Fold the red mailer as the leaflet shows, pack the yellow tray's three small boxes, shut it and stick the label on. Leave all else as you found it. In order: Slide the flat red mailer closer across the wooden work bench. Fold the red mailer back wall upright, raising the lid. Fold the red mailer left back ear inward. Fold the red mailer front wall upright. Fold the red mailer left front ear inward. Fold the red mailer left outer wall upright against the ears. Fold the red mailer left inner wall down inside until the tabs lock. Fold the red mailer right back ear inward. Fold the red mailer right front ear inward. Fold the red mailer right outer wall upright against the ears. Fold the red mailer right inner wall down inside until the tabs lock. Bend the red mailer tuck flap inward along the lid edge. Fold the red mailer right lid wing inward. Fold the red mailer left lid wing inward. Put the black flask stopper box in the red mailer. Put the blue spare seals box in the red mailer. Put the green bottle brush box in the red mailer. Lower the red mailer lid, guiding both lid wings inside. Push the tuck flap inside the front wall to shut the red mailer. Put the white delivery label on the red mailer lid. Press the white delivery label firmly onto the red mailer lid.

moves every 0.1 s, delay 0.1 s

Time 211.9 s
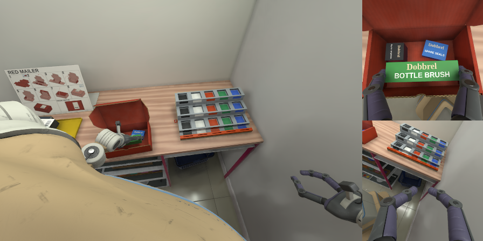C552 R602620284478562576588480542021t500481646i500519647e616579176 L428664343490587549598500519126t500579643i500418642e409598252 E531553

L498521498
L499514499
L500507499
hold
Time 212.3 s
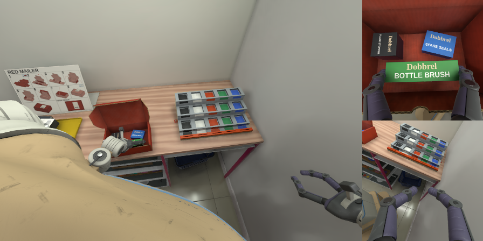C552 R602620284478562576588480542021t500481646i500519647e617579176 L428674342491587549598500519126t500579643i500418642e411600254 E531553

hold
hold
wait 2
L498499500
hold
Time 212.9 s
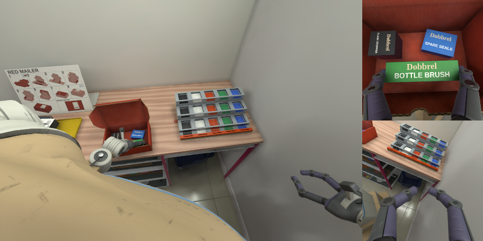C552 R602620284478562576588480542021t500481646i500519647e616579176 L428675342491587549598500519126t500579643i500418642e412600254 E531553

Lt500485505i500520507
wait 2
Lt500493503i500510505
Lt500501500i500501501
Lt500503499i500498499
Lt500505497i500497498
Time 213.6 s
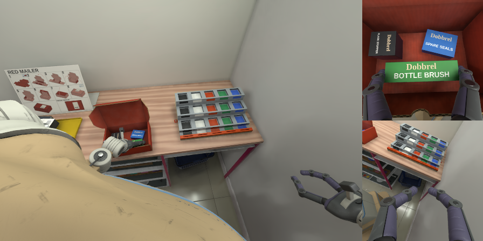C552 R602620284478562576588480542021t500481646i500519647e616579176 L428675342491587549598500519126t500579643i500416641e411600254 E531553

Lt500507494i500496496
Lt500508494i500495496
Lt500506496i500497498
Lt500502499i500499500
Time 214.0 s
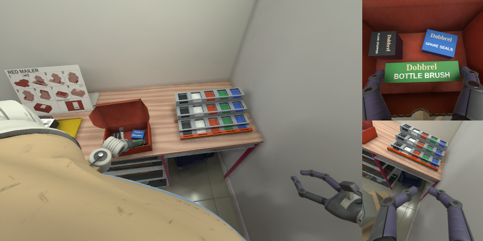C552 R602620284478562576588480542021t500481646i500519647e616579176 L428675342491586549598500519126t500587638i500412638e411600254 E531553

hold
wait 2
L499498500
L499491500
L499478499
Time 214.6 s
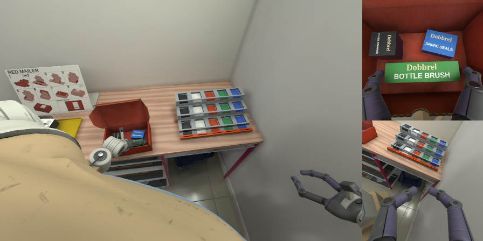C552 R602620284478562576588480542021t500481646i500519647e616579176 L428675343491587549598500519126t500589636i500411637e411600254 E531553

L499464499e491493494
L499453499e492494494
L499458500e498497494
L499478500
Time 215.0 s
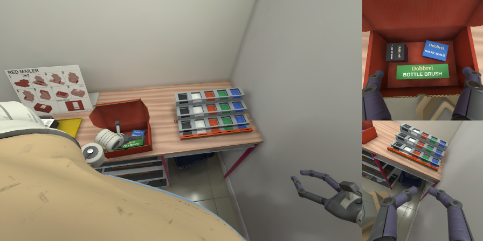C552 R602620284478562576588480542021t500481646i500519647e616579176 L428659342491586549598500519126t500589636i500411637e409597252 E531553

L499493500
hold
hold
B500502503
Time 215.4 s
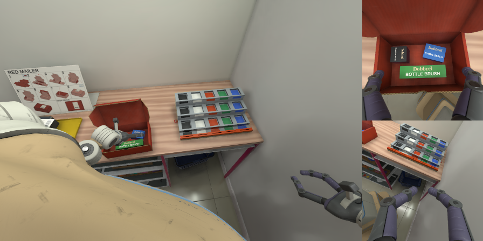C552 R602620284478562576588480542021t500481646i500519647e616579176 L428656343491587549598500519126t500589636i500411637e409598251 E531553

B501507512
B503514524
B504523537
B505530548
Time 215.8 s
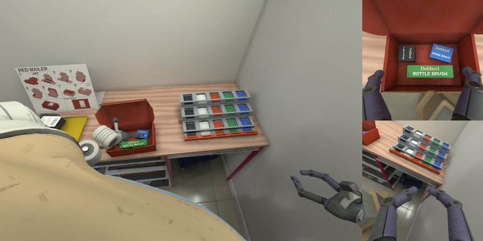C552 R602620284478561576588480542021t500481646i500519647e615579177 L427656343490586549598500519126t500589636i500411637e408598252 E531553

B506536559
B506541568
B506544573
B506547577
